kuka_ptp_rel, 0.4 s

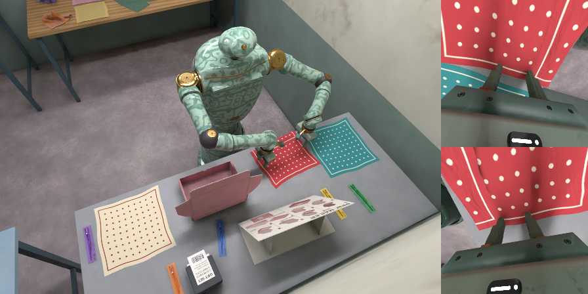R joints 94 7 -102 87 -124 92 -43, 463 24 826, 0 0 -100, 99 13 0, 43. L joints 58 59 -59 116 105 -112 4, 433 288 825, 0 -1 -100, -99 -12 0, 50. Torso joints 266. Base. Camera 1018 -470 2039, -50 22 -84, 39 92 1

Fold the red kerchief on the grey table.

R: PTP_REL {A1 -0.40, A2 0.04, A3 0.12, A4 -1.00, A5 0.40, A6 -0.47, A7 -0.90}
R: GRIP(37.7)
L: PTP_REL {A1 -0.58, A2 0.02, A3 -0.05, A4 0.15, A5 -0.69, A6 0.51, A7 -0.14}
L: GRIP(44.1)
